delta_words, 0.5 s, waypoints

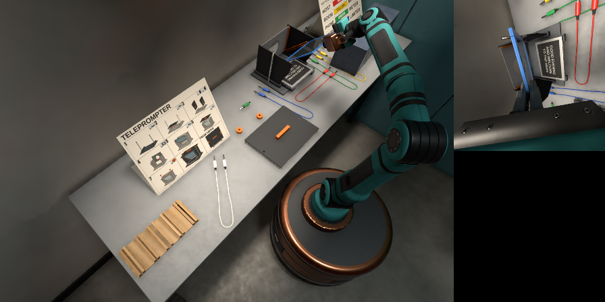R 444 785 1095, -51 70 49, 51 71 -48, 5. Base. Camera 1058, 0 84 54, 100 0 0

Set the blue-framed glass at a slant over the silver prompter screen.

R left 54 down 73 away 51 tipnear 1 close 5 B500500500
